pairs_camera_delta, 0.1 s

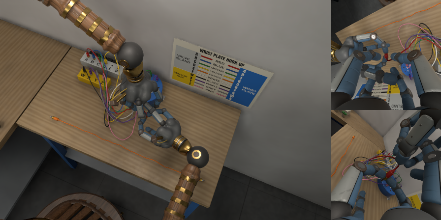R -85 22 1168, -72 -54 43, 68 -64 36, 7, tips 0 -13 162, 116 -1 177, 0 13 161, -115 0 177. L -84 -12 1106, 8 55 83, -100 7 5, 44, tips 0 32 179, 32 0 179, 0 -32 179, -32 0 179. Base. Camera 1243, 5 -45 -89

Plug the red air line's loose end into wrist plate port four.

R: rotation rx=+0.0 ry=+0.1 rz=+0.0 grip=-7 thumb thumb_x=+0 thumb_y=+9 thumb_z=-6 index index_x=+0 index_y=+0 index_z=+0 middle middle_x=+0 middle_y=-13 middle_z=-9 ring ring_x=+0 ring_y=+0 ring_z=+0 | L: position x=-2 y=-1 z=+1 thumb thumb_x=+0 thumb_y=+0 thumb_z=+0 index index_x=-1 index_y=+0 index_z=+0 middle middle_x=+0 middle_y=+0 middle_z=+0 ring ring_x=+0 ring_y=+0 ring_z=+0 | base forward=+0 left=+0 turn_left=+0.0
